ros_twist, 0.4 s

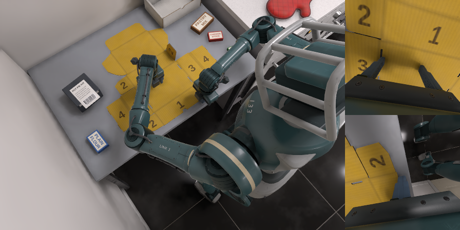R 316 -11 12, 0 0 -100, -99 10 0, 0. L 518 117 15, 1 0 -100, -9 -100 0, 92. Base. Camera 62 410 1121, 25 -23 -94, -67 -74 1

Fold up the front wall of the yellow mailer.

right_twist: {linear: {x: 0.026, y: -0.001, z: 0.081}, angular: {x: 0.00, y: 0.00, z: 0.00}}
right_gripper: {position: 0.000}
left_twist: {linear: {x: 0.000, y: 0.000, z: 0.000}, angular: {x: 0.00, y: 0.00, z: 0.00}}
left_gripper: {position: 0.092}
cmd_vel: {linear: {x: 0.000, y: 0.000}, angular: {z: 0.000}}
